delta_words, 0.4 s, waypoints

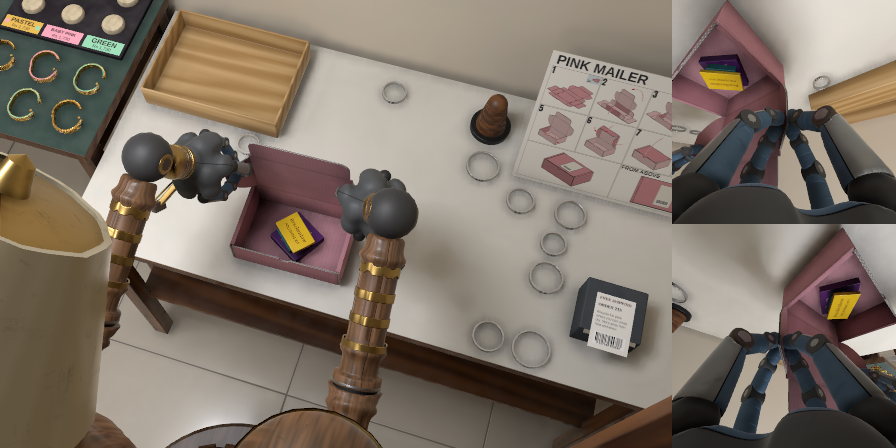R 35 1320 638, -14 86 49, -90 -32 29, 8, tips 0 -17 179, 10 -2 179, 1 11 179, -11 -2 178. L -217 1322 708, 37 85 37, -93 32 18, 8, tips 0 15 179, 11 0 178, 2 -13 178, -10 1 178. Base. Camera 2301, -1 91 41, 100 1 0

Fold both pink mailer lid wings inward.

R left 18 down 5 near 9 tipaway 5 cw 19 tipleft 1 close 8t500510494i484502490m498484491r514502491 L right 10 down 5 near 16 tipaway 3 ccw 18 tipright 3 close 8t500490494i485500491m498513493r513499492 B500500500
